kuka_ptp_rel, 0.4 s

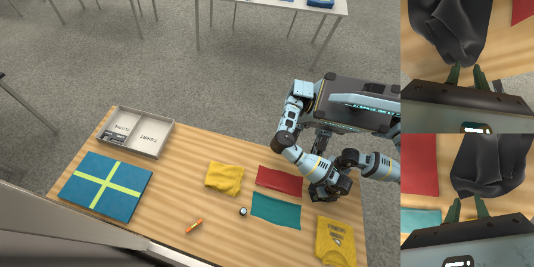R joints 127 14 -94 85 94 -86 -130, 542 -25 46, 0 2 -100, -35 94 1, 33. L joints 127 18 -93 117 93 -87 68, 383 17 45, -1 1 -100, -53 -85 0, 30. Torso joints 314. Base. Camera 1008 -519 1136, -51 -19 -84, -32 95 -2

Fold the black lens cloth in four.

R: PTP_REL {A1 0.33, A2 0.06, A3 0.18, A4 0.15, A5 0.06, A6 -0.19, A7 0.10}
L: PTP_REL {A1 1.31, A2 -0.45, A3 -0.57, A4 0.30, A5 0.76, A6 1.05, A7 16.04}
SET_torso({t1 -4.5})
